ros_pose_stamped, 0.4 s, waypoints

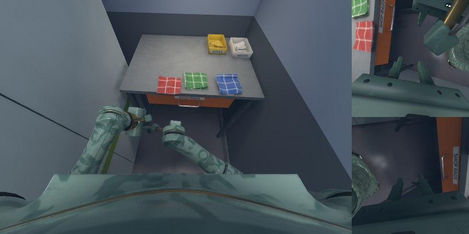R 371 6 796, 47 0 -88, 88 -12 47, 40. L 388 131 867, 41 -34 -85, -88 12 -47, 40. Base. Head 0 60. Camera 129 0 1367, 50 0 -87, 0 -100 0
right_pose: {position: {x: 0.3706, y: 0.0060, z: 0.7961}, orientation: {x: 0.726, y: 0.644, z: 0.180, w: 0.162}}
right_gripper: {position: 0.0400}
left_pose: {position: {x: 0.3875, y: 0.1306, z: 0.8675}, orientation: {x: -0.607, y: 0.746, z: -0.269, w: 0.054}}
left_gripper: {position: 0.0397}
base: {forward: 0.0000, left: 0.0000, turn_left: 0.000}
head: {pan: -0.001, tilt: 1.048}

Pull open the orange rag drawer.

right_pose: {position: {x: 0.3698, y: 0.0061, z: 0.7878}, orientation: {x: 0.726, y: 0.643, z: 0.180, w: 0.163}}
left_pose: {position: {x: 0.3878, y: 0.1306, z: 0.8661}, orientation: {x: -0.607, y: 0.746, z: -0.269, w: 0.054}}
head: {pan: -0.003, tilt: 1.047}
